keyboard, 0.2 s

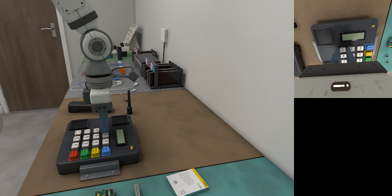R -121 283 452, 0 100 0, 21 0 -98, 23. Base. Camera 339, 0 40 92, 100 0 0

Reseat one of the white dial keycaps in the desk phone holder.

> a1 r5 w4
